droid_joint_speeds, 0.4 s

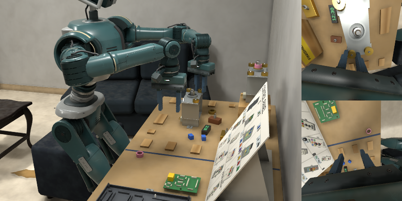R joints 102 64 -93 107 -83 96 -46, 433 -311 190, 0 0 -100, -100 2 0, 51. L joints 88 18 -84 84 -93 95 130, 490 39 141, 0 1 -100, -90 43 0, 24. Torso joints 379. Base. Camera 686 -1379 649, -27 89 -37, 96 28 -3

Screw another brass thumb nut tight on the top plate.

[0.00, 0.00, 0.00, 0.00, 0.00, 0.00, 0.00, 0.54, 0.01, 0.00, -0.02, -0.01, 0.02, -0.01, -2.08, 1.00, 0.000, 0.000, 0.000, 0.000]
